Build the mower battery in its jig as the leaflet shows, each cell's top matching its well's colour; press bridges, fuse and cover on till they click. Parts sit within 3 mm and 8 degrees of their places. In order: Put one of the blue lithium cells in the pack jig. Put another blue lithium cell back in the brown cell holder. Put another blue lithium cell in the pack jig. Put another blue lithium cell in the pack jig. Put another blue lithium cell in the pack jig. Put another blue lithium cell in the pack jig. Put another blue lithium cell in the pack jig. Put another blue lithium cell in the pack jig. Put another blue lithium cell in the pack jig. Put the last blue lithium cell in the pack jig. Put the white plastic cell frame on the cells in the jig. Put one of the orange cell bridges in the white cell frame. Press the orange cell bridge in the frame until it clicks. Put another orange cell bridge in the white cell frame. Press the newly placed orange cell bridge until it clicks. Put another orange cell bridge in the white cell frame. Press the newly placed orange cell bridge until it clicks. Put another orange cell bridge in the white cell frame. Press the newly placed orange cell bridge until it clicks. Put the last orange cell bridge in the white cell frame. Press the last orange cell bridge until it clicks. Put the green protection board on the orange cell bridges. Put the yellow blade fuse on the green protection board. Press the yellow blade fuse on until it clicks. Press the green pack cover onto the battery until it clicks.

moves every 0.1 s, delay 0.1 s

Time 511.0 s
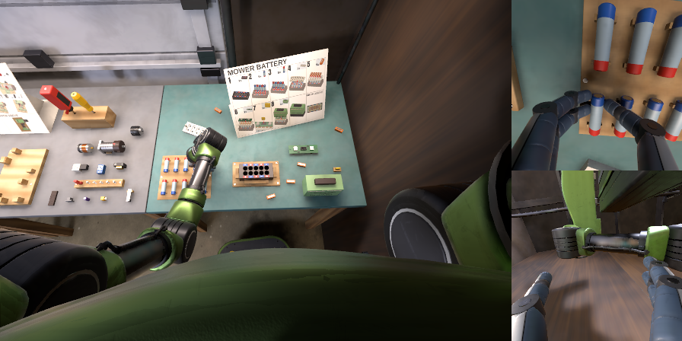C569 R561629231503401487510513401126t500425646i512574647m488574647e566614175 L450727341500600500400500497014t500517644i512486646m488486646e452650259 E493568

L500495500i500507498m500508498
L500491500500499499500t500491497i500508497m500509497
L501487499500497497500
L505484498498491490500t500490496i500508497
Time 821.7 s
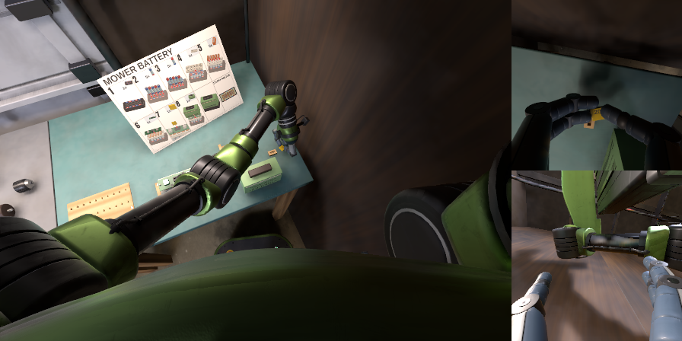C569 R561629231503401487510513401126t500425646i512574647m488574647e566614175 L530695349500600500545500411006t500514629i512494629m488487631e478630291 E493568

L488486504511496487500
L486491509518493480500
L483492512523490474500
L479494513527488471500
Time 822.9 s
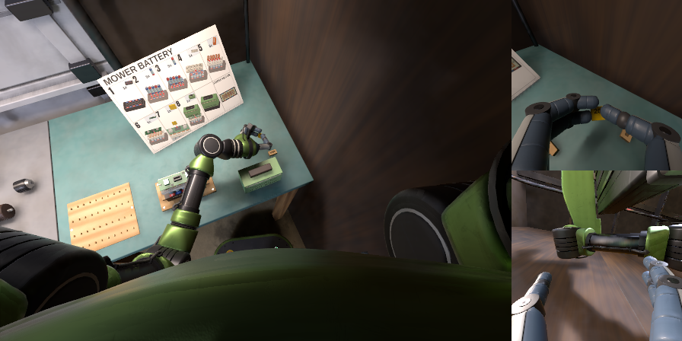C569 R561629231503401487510513401126t500425646i512574647m488574647e566614175 L506682356545547576585504447006t500513629i512494629m488487631e448653242 E493568

L441470464525476494500
L440474460524477498500
L441479457523478501500
L441482456521477505500
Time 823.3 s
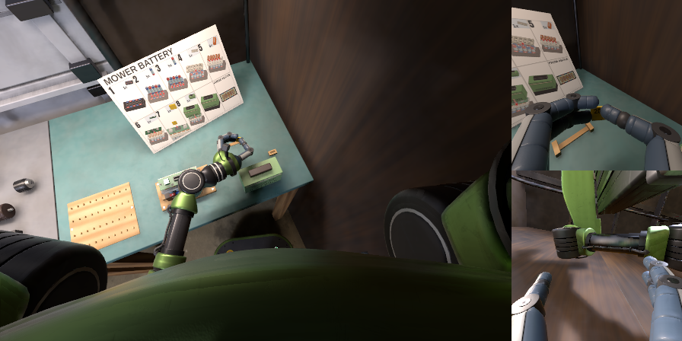C569 R561629232503401487510513401126t500425646i512574647m488574647e566614176 L486671345524520595596509474006t500513629i512494629m488487630e444650215 E493568

L441484456518477508500
L444485457514477510500
L448487461511478511500
L458490468508482510500
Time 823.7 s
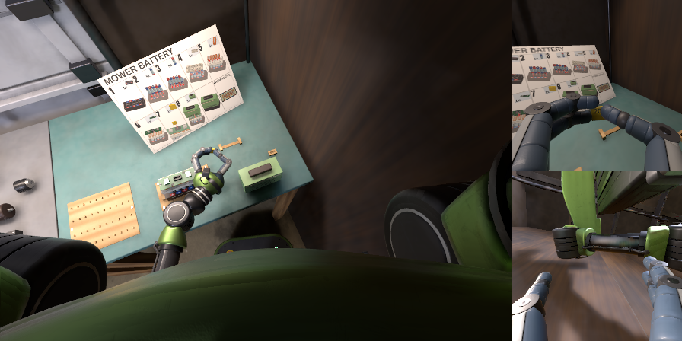C569 R561629232503401487510513401126t500425646i512574647m488574647e566614176 L466665330498501600598520502006t500513629i512494629m488487630e444641193 E493568

L468493477505486508500
L481496487
L491498495501496502500
hold
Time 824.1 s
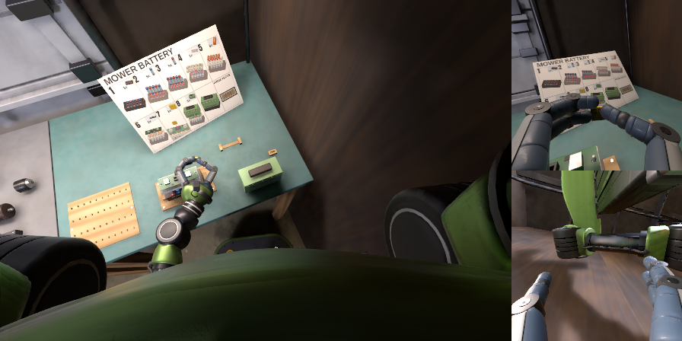C569 R561629232503401487510513401126t500425646i512574647m488574647e566614176 L456662322483494598595527518006t500513629i512494629m488487630e445635183 E493568

hold
L500500501500499500500
hold
hold
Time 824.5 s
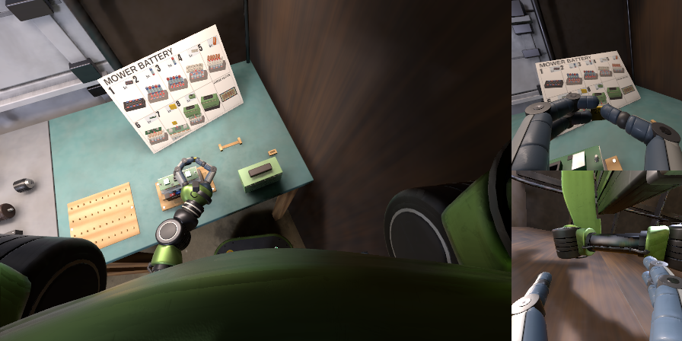C569 R561629232503401487510513401126t500425646i512574647m488574647e566614176 L455662322482494598594527519006t500513629i512494629m488487630e445634182 E493568

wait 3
L500501501
L501501502
hold
hold
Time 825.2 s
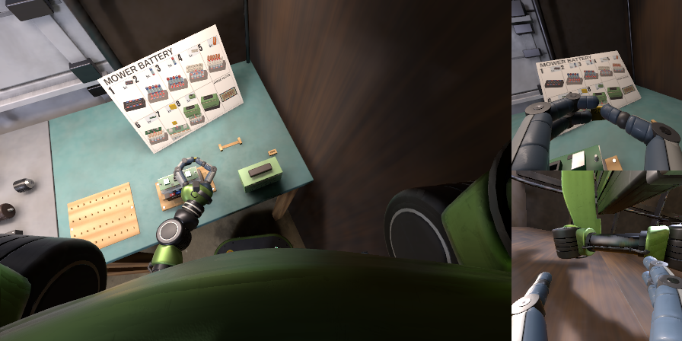C569 R561629232503401487510513401126t500425646i512574647m488574647e566614176 L456662322482494598594527519006t500513629i512494629m488487630e444634182 E493568

hold
B500500501
B499500511
B498500529
B498500545
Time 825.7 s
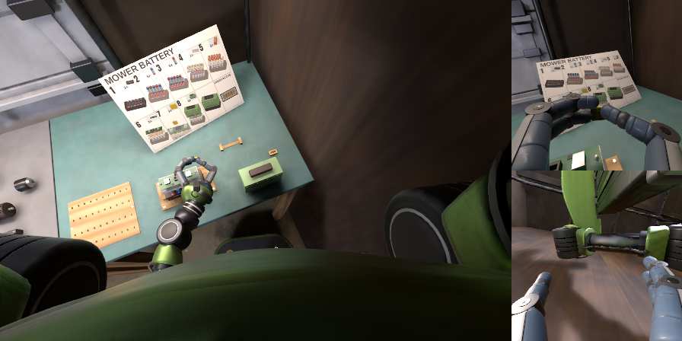C569 R561629232503401487510513401126t500425646i512574647m488574647e566614176 L456662322482494598594527519006t500513629i512494629m488487630e444634182 E493568

B498500552
B497500549
B498500537
B499500518
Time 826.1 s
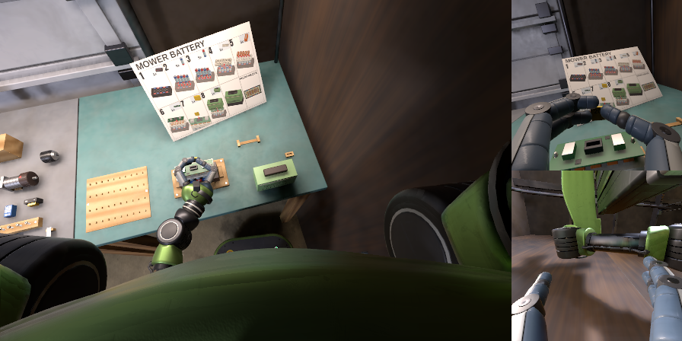C569 R561629232503401487510513401126t500425646i512574647m488574647e566614176 L456662322482494598594527519006t500513629i512494629m488487630e444634182 E493568

hold
hold
hold
hold
